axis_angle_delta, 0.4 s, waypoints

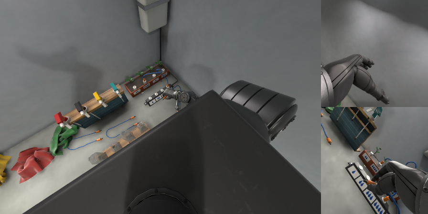R 398 -275 107, 30 5 -95, 88 38 30, 2, tips 15 29 105, 13 50 105, 5 38 53, -8 36 47, -19 35 43. L 434 281 710, 77 -56 -31, -60 -80 -3, 81, tips 13 10 103, 18 -89 104, 3 -89 105, -11 -90 102, -24 -88 86. Base. Head -34 66. Camera 101 -33 783, 34 -23 -91, -56 -83 0

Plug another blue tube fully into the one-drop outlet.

right position: 4.1 4.1 0.3; rotation: -0.89 -0.29 0.36 31.0; gripper: 0.0; thumb: 0.0 1.4 -0.5; index: 0.2 -1.4 -0.5; middle: 0.0 0.0 0.0; ring: 0.0 0.0 0.0; little: 0.0 0.0 0.0
left position: 0.0 0.0 0.0; rotation: -0.85 0.50 -0.17 0.1
base: 0.0 0.0 0.0
